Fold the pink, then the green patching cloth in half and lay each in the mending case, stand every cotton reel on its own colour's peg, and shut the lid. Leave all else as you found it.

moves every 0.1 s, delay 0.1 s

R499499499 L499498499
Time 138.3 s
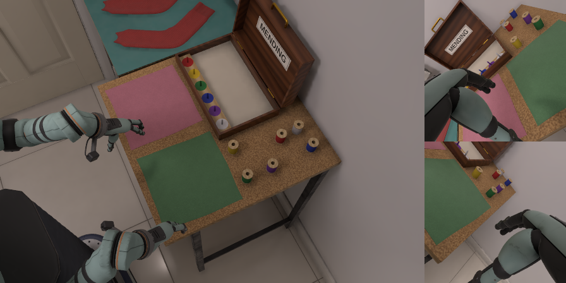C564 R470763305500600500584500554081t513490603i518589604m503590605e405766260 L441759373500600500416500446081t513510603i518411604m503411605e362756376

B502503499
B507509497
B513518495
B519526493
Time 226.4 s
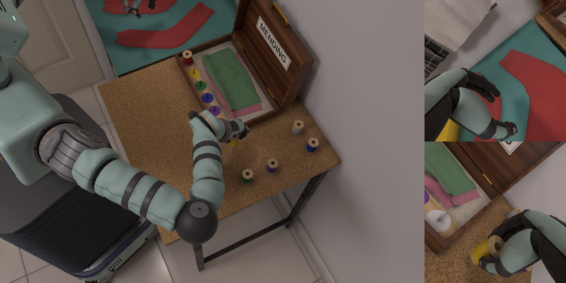C564 R517778385500600500587500548025t512522604i518559605m503559605e492711302 L445769500500600500429501430045t513489604i517432605m503432605e354734497

R478495548500494500500e516530539
R477499549500494500500e514531544
R477498549500493500500e510527546
R476499548500493499500e507523548
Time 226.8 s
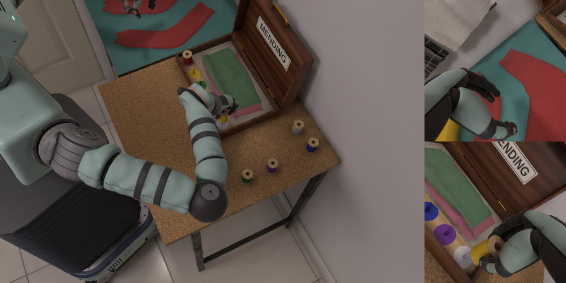C564 R508775405499600500583501556025t512522604i518559605m503559605e498721317 L445770500500600500429500430045t513489604i517432605m503432605e355734497

R475499548501494499500
R476499548501494500500
R477499548501494500500
R477499548501494500500
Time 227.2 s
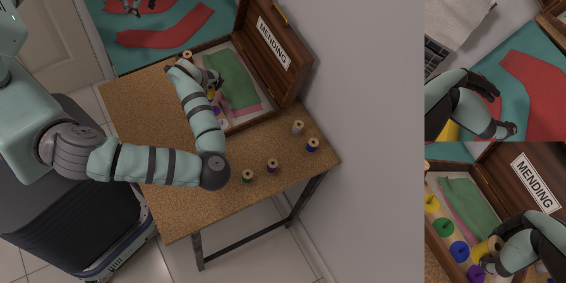C564 R498775426500600499577501564025t512522604i518559605m503559605e500730339 L445769500500600500429501430045t513489604i517432605m503432605e354734497

R478499545500494500500
R479498541501494500500
R484498531501496500500
R490499520501497500500
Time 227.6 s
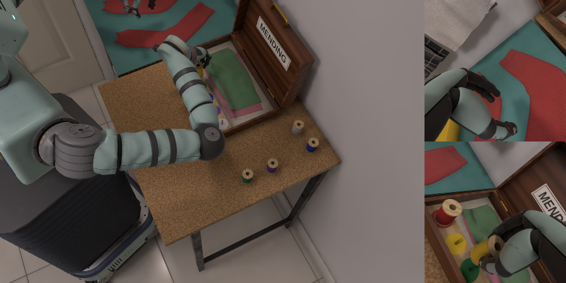C564 R489775447500600499571501571025t512522604i518559605m503559605e497734359 L445770501500600500429501430045t513489604i517432605m503432605e354734497

R495499510
hold
hold
hold
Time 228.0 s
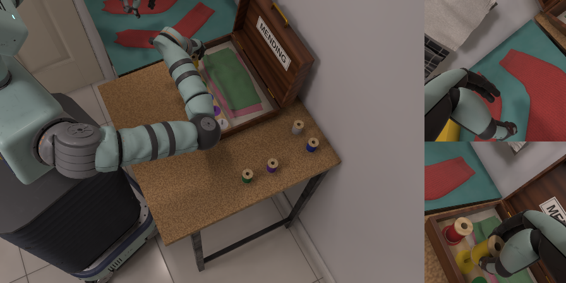C564 R486775453500600500569500573025t512522604i518559605m503559605e495735365 L445770501501600500429501430045t513489604i517432605m503432605e354734497

hold
hold
R500498498
hold
hold
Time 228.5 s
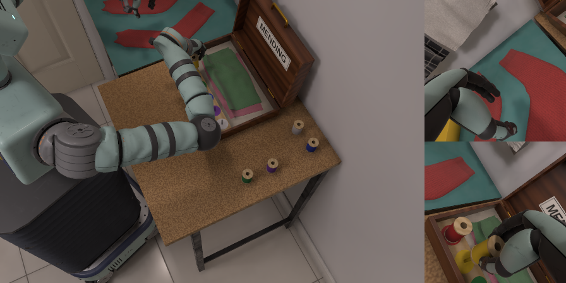C564 R487775453500600500569500573025t512522604i518559605m503559605e495735364 L445770501501600500429501430045t513489604i517432605m503432605e354734497

hold
R499505498
R498512498
R498515498
R499515498t501511497i499492498m500497499
